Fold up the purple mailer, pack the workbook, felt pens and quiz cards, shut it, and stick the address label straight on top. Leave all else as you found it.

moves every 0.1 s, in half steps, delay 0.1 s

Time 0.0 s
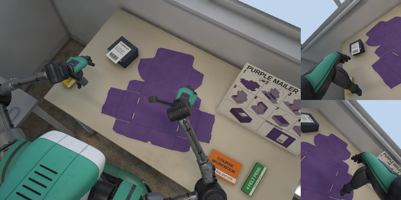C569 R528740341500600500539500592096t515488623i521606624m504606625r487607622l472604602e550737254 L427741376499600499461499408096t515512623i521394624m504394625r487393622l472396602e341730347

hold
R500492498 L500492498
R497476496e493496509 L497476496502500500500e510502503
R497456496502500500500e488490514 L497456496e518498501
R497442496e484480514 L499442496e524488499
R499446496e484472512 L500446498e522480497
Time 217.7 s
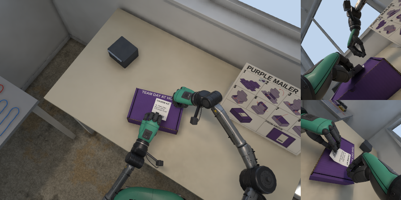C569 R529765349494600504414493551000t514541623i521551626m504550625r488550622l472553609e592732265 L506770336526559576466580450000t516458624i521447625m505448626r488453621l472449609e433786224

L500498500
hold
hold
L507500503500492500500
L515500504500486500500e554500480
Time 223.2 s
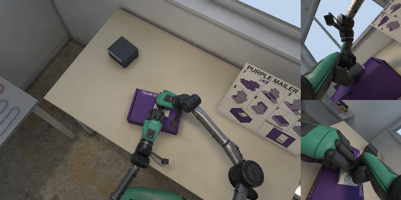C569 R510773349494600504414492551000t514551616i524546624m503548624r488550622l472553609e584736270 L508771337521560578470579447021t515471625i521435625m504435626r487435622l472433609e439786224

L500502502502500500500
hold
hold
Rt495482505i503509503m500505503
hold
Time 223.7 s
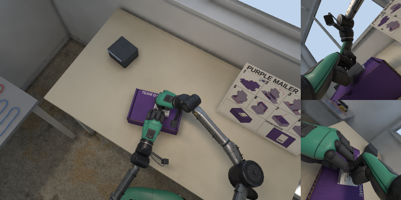C569 R510773349494600504414492551000t514550615i524546624m504548623r488550622l472553609e584736270 L508771337521559578470580448021t515471625i521435625m504435626r487435622l472433609e439786224

L497498496
R501508496t495482505 L496492486e482500501
R501508494 L492486475e466500503
R501508492t495478505i503508502m499505502 L491482469e460498502
R499508490t495482504i502505502m499504502 L482484472e450496505
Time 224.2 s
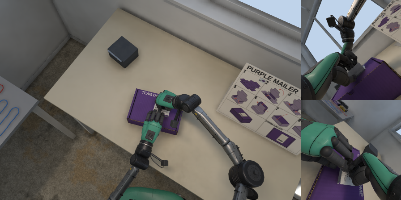C569 R510773349493600504414492551000t514547615i524548625m504547623r488550622l472553609e584736269 L507769335521559578470580448022t515471625i521434626m504435626r487435622l472433609e436786224

R499508490t496489502i501503501 L454486486e429490512
R498508486t501510497i499496498m500498499 L422488505498502500500e409484515
R494508473t504522493i498489496m501495497 L407490528496506499500e393474532
R490508459t505524492i497487495m501494497 L406490546493510497500e384460549
R489506449t503516495i497492497 L407490558493514497500
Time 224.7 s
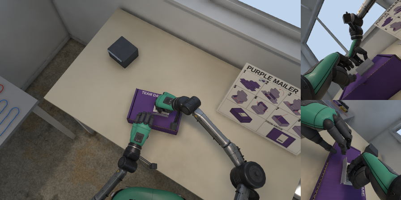C569 R510773345494600504414492551000t511539617i524545624m503548624r488550622l472553609e586736268 L494766333523560577469579447021t515471624i521435626m504435626r487435622l472433609e417783227

R484504448t502505499i498499499m501497499 L406490560492514497500
R474506459t501497502i499504501m501499500 L408492560491514495500
R469506478t500489504i499508503m500501501 L407490558491514495500
R470504504i500507503 L408490560491516495500
R479504525i501506502 L406490560492516497500
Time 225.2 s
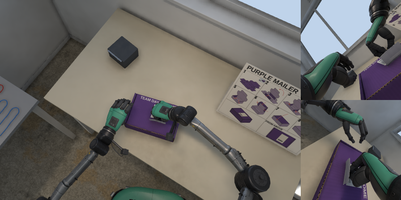C569 R505773336494600504414493551000t512541619i522544623m504548623r488550622l472553609e589737266 L471764347534564569465577446021t515471624i521435626m504435626r487435622l472433609e389765239

R496504543t501497501 L408492560492514497500
R509504551t502510497i500497499m500499500 L415492555492512497500
R518504554t504521493i499491496m501496498 L447496536
R520506556t504523491i497489494m501495497 L478498515
R520504556t503519493i497492496m500496498
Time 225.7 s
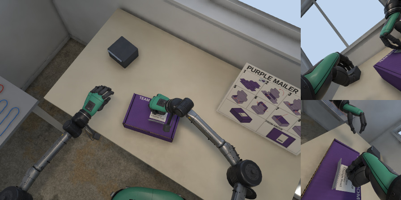C569 R503773345494600503414493551000t513539620i523545624m504547623r488550622l472553609e582736270 L450762360543567561461574446021t515471624i521435626m504435626r487435622l472433609e374739248

R523504549t503516493m500496498 L502500500500500500500
R536504525t504515494
R549506501t504515494
R559506487i495493496
R556506480t502506498i496497498m501497499
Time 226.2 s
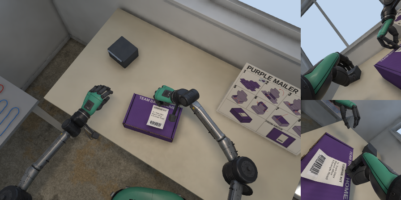C569 R510773354494600504414493551000t514545619i524544623m504548623r488550622l472553609e579735272 L450763360543567560461574445021t515471624i521435626m504435626r487435622l472433609e374739248

R534506467t502498501i498500500m501499500
R510508454t502490503i502502501m500500501 L500500500
R492508447t501490503i501502501m500501501
R486508443t501491502
R484508442
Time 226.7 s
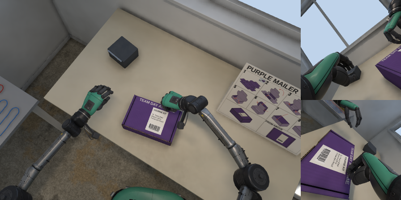C569 R516773346494600505414492551000t513542621i522547625m504549624r488550622l472553609e589736266 L450763360543567560461574445021t515471624i521435626m504435626r487435622l472433609e374739248

R485506441
R495492448t502509497i500496498m500498500
R510474456t503520492i499490495m500495498
R540454466t503523491i498488494m500494497
R567448472
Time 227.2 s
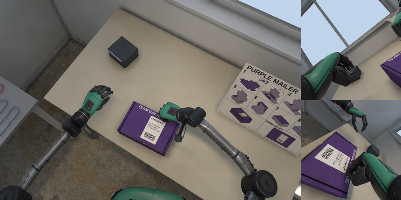C569 R515771333494600504414493551000t514541620i523547624m504548624r488550622l472553609e595737260 L450763360543567560461574445021t515471624i521435626m504435626r487435622l472433609e374739248

R591460473i496492496
R595476472t504514494i495493496
R564490481m502494497
Ri496491496
Rt503504498i500494498m501496498
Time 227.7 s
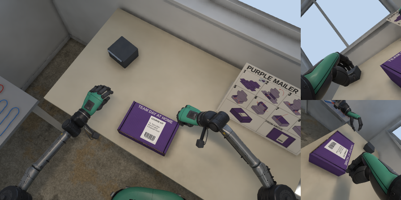C569 R533762327494600504414493551000t513548619i521546624m503549625r488550622l472553609e607732249 L450763360543567560461574446021t515471624i521435626m504435626r487435622l472433609e374739248

Rt502497501i501498500m500498499
Rt501488502i502503501m500501500
R478504485500492502500e498498502 L523502480
R438508462503482504500i501503501 L555506450
R407510447503476506500 L580510426
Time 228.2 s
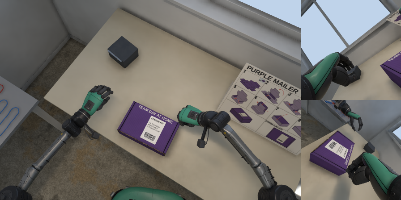C569 R532763326494600503413493550000t513541620i522548625m504550625r488550622l472553609e607732249 L451763359543567560461574446021t515471624i521435626m504435626r487435622l472433609e374740248

R398512440503474506500t501509497i499495498m500497499 L585510419
R399520446503476506500t503521492i498488494m500494497 L582516425
R401528456503480504500t504523491i497487494m501493497 L577532432
R421538469500488502500t503514495i498492497m501495498 L558542451e538556470
R454540486t501503499i497498500m501498499 L531542475
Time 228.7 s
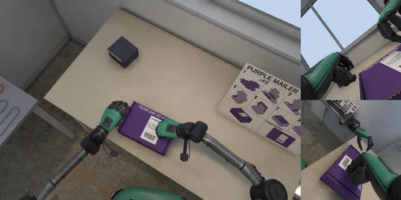C569 R508767313489599504406488531000t514545619i524545623m504548624r488550622l472553609e601737254 L472767341543567561461574445021t515471624i521435626m504435626r487435622l472433609e383758238

R481532497t500494502i497502501m500499500 L511530492
Rt500490503i498504501m500501500
Rt500492502
Lt501505501
Lt501506501
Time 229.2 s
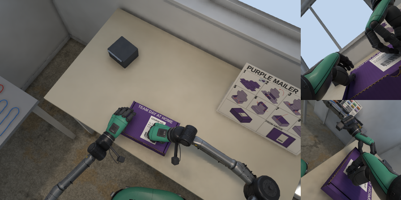C569 R501773311489599504405488529000t513538621i522547625m504549625r488550622l472553609e598740256 L476772337543567561461574446017t514467623i521435626m504435626r487435622l472433609e386763235

Rt502510497i500497499m500497499 L500504502t501507502
Rt503521492i499492496m500494497 Lt501508502
R500500502t504524490i498490495m500494497 Lt501509502
Rt502512495i499494497m500497498
R500500502t501501500i498500500m500499500 Lt502510502
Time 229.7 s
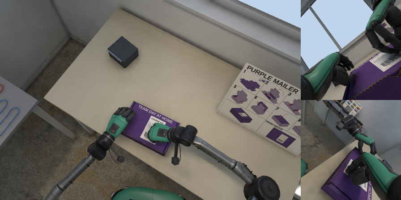C569 R502773311489599504405488529000t513543620i524545624m504548624r488550622l472553609e598740256 L476772337543567561461574446017t514467624i521435626m504435626r487435622l472433609e386763235

Rt500491503i498505502m500501501
Lt502511502
Lt502512502
L500508502
R500504500t502510497i499494498m501498499 L500512502t502513502
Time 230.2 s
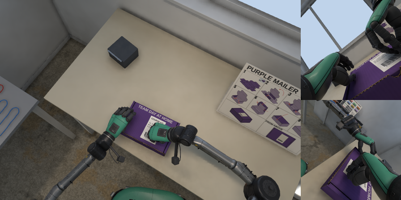C569 R502773311488599504405488529000t513536622i522549625m504548625r488550622l472553609e598740256 L476772337543567561461575446018t515468624i521435626m504435626r487435622l472433609e386763235

R496508503t503521491i498488494m501495497 L500516500
R481508511t504524490i498487494m501494497 Lt502514502
R468506519t504520491 L500514502t502516502
R459504522t504519492m500496498
R459506524 Lt503518503
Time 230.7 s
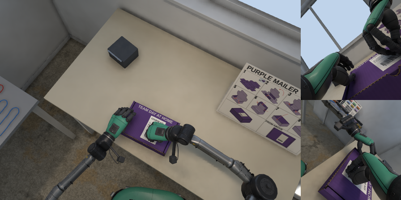C569 R499774312488599504405488529000t514543621i524545624m505546623r488550622l472553609e595741258 L476773337543566561461575446016t514467623i521435626m504435626r487435622l472433609e386763235

R467504525 Lt503519503
R480504529 Lt503520503
R497504535 Lt503521503
R514504538
R522504541t503509497i496494497m501498499 Lt502522503
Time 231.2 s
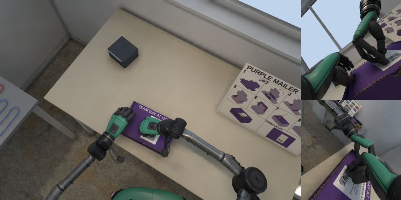C569 R492773319488599504405488529000t514545620i524546624m504547623r488550622l472553609e588741264 L475773337543566561461575446017t515467623i521435626m504435626r487435622l472433609e386763235

R524504543t501500500i497499499m500500501 Lt502523503
R524506543t500492502i498503500m500502501 Lt502524503
R526506543i499501500m499502501
R526506543 Lt502525503
R524506539t501501500i499497500m500500501
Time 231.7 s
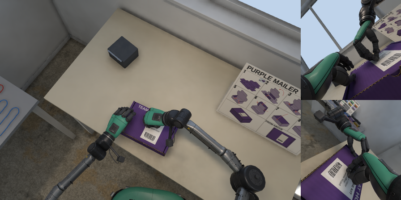C569 R497773329488599504405487529000t514541621i522549625m504548624r488550622l472553609e586740266 L476772337543566561461575446018t515468623i521435626m504435626r487435622l472433609e386763235

R516506526t502512495i498491496m500497499 Lt503526503
Rt503521490i498486493m501495497 Lt503526502
Rt504521491i498486493m501495497 Lt503527502
Rt504519492
hold
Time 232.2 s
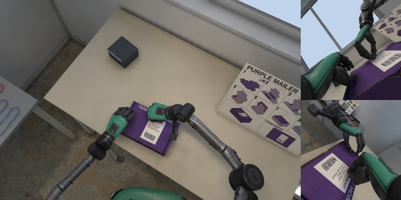C569 R500773334488599504405487529000t513542621i517549624m504547624r488550622l472553609e585740267 L476772337543566561461575447019t515469624i521435626m504435626r487435622l472433609e386763235

R513508494
R532508483
R547508475 Lt502528501
R555508472t504513494i502487494m500496498 Lt502528501
R557486472t503505498i502492497m499498499e548486467
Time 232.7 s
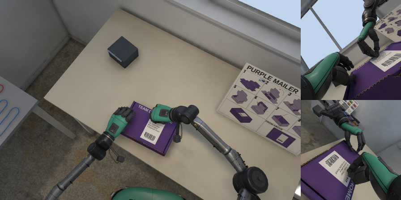C569 R505773331488599505405487529000t513544621i518550625m505548624r488550622l472553609e590740264 L475772337543566561461575447019t516469624i521435626m504435626r487435622l472433609e386763235

R558454469t501496501i501497499m499501501
R545444477t500492502i498502501m499502501 L496502503
R523464489t500493502m500502501 L491480505t502528502
L485460508
Rt501504499i499496499m501499500 L481448511t500518500
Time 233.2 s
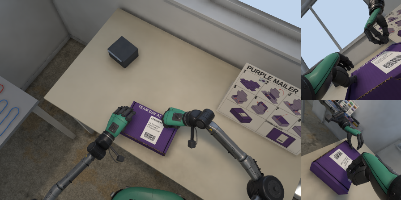C569 R517765325488599504405488529000t514538622i522550625m503550625r488550622l472553609e599736257 L475770338543567561461575446029t518479625i521435626m504435626r487435622l472433609e385762236

Rt502516494i499490496m501495498 L485454508t498505500
Rt503524489i498486493m501493496 L492474503t498483500
R502500498t502517492i498489494m500495497 Lt498477500
Rt502507497i499495497m500499499 Lt499480499
Rt501497501i500499500m500501501
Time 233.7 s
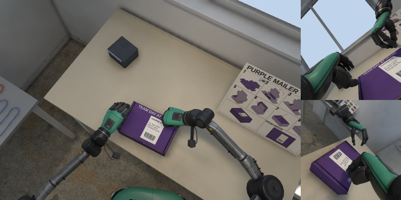C569 R517765325488599504405488529000t514543620i521548625m504547624r488550622l472553609e599736257 L472762339543567560461574445032t515482626i521435626m504435626r487435622l472433609e381755239

R508498497t501493502i501501501m500502501r500501500 L493500505t500499499i500497500m500496500r500497500l500496500
R539486478t500489502i501507502m500508501r499507500l499506501 L467492521t500507500i500491500m500491500r500491500l500491500
R573476459t500483502i501516502m500515501r500513500l500512501 L441484539t500513500i500486500m500487500r500490500l500486500
R592470448t500481502i500522501m500525502r500524501l500518501 L428480549m500489500r500489500
R593470446m500518500r500518500l501518499 L426480549
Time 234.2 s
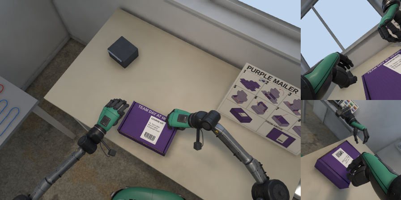C569 R524762321489599504405488529009t514532623i522556627m504556625r487557622l472559610e604734252 L466761343543567560461574445037t515479625i521427626m504427626r487427622l472424609e377750240

R594468448t500493501i499513499m500511499l500512499 L427480551
R592470448i499505499r500503499l500506499 L425482551
R592468448498498500500l500502500 L425482551
R584472452t501501500i500499499 L432482546
R554482468i500499499 L458486528
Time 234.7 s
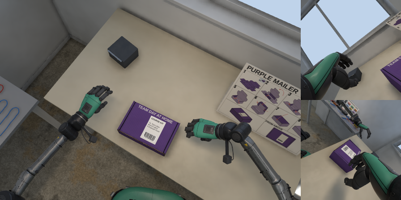C569 R547755308488599505405487529041t514518624i521575626m504574625r487575622l472576609e617727232 L448756356543567560461574446050t515485625i521421626m504421626r487421622l472418609e371733245

R520494487498500500500 L483494510
hold
hold
hold
hold
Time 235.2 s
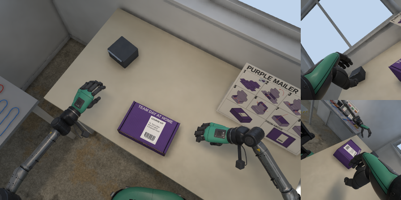C569 R553752305488599504405487529040t515519624i521574625m504574625r487575622l472577609e619724226 L442755360543567560461574445050t515485625i521421626m504421626r487421622l472418609e370729246

hold
hold
hold
hold
hold
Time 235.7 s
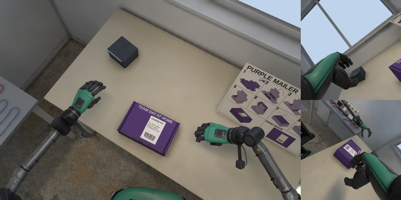C569 R554752305488599504405488529040t515519624i521574625m504574625r487575622l472577609e619724226 L442754359543567560461574445050t515485625i521421626m504421626r487421622l472418609e370729246

hold
hold
hold
hold
hold
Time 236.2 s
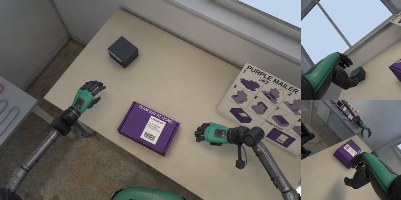C569 R554752305488599504405488529040t515519624i521574625m504574625r487575622l472577609e619724226 L442755359543567560461574445050t515485625i521421626m504421626r487421622l472418609e370729246

done
